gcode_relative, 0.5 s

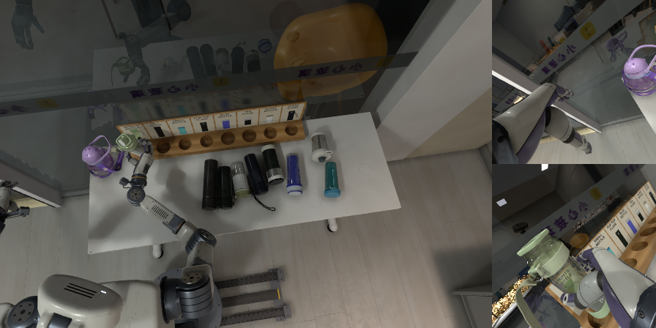R 687 16 943, 88 47 -11, 48 -86 18, 59, tips 15 9 125, 21 83 125, 4 84 125, -12 84 121, -28 79 109. L 479 400 1050, 20 10 -97, -95 -24 -22, 96, tips 15 12 123, 21 -106 124, 4 -106 125, -13 -107 122, -28 -104 102. Base. Camera 70 -374 2177, 35 -5 -93, -14 -99 0

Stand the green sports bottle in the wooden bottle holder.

T1 G91 G1 X18.3 Y9.8 Z-8.1 A4.6 B-0.6 C-6.6 S44.2
